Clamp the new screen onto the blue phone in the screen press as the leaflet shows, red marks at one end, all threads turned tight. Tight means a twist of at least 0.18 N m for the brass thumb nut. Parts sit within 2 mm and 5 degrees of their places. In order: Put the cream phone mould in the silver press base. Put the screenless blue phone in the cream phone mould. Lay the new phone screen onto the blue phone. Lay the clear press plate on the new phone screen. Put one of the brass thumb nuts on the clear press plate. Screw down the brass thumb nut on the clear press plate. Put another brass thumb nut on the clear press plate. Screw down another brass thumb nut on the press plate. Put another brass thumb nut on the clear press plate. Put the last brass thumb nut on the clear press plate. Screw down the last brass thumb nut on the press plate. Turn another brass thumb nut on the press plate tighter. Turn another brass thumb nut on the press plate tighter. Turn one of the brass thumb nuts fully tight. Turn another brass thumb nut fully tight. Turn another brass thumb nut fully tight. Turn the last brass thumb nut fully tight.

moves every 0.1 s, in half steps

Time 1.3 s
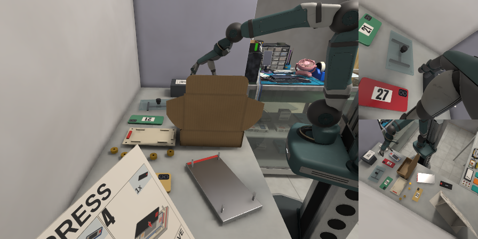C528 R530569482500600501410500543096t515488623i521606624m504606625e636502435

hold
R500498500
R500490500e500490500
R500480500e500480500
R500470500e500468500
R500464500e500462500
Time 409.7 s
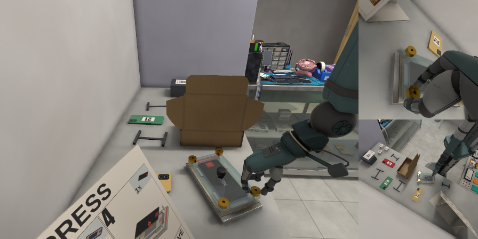C528 R549597343500600500401500515013t516528624i515567625m507544570e597458340

Rt489501500i510500500m500500501
Rt485505500i515495500
Rt486508500i513493500
Rt495509500i506491500
Rt504512499i497489498
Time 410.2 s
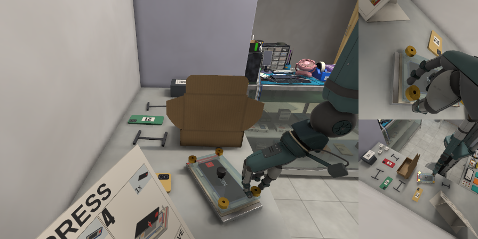C528 R549597343500600500401500515005t499533624i531562625m507544570e597458340

Rt511514498i493486496
Rt512509499
Rt512508499i494490497
hold
Rt512509498i493490496
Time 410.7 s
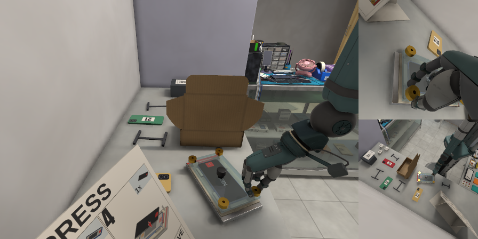C528 R549597343500600500401500515002t504535625i527560626m507544570e597458340

Rt513510496
Rt513511496i493489495
Rt513513495
Rt512514495i495487495
Rt511516495
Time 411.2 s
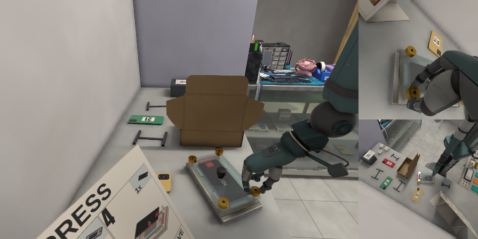C528 R549597343500600500401500515009t511530624i518564626m507544570e597458340

Rt505501500i497501500
Rt503498500i498503500
Rt502496500i499505500
Rt498497499i501503499
Rt492499500i508501500
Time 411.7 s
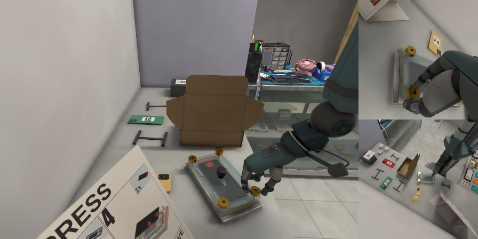C528 R549597343500600500401500515014t516526624i515568625m507544571e597458340

Rt486504500i513497500
Rt485507500i514493500
Rt491509500i509492500
Rt500511499i501490498
Rt508513499i494487497
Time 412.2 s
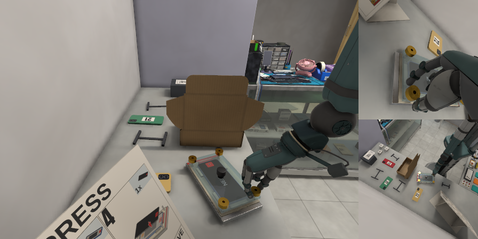C528 R549597343500600500401500515002t500535625i531560625m507544571e597458340

Rt511513498i492486496
Rt512509499i494490497
Rt512509498i494490496
Rt512509498
Rt513510497i494490495
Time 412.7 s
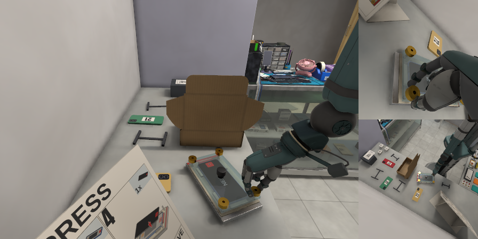C528 R549597343500600500401500515003t504534625i526560626m507544571e597458340

Rt513511496i494489495
Rt514512495i494489495
Ri494488495
Rt512515495
Ri498486496
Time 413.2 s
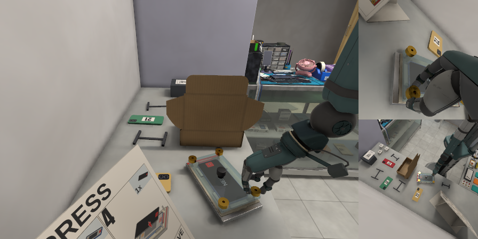C528 R549597343500600500401500515009t513530624i517564625m507544571e597458340

Rt503499500i498502500
Rt502496499i499505500
Rt500496500
Rt494498500i505502500
Rt487502500i511498500
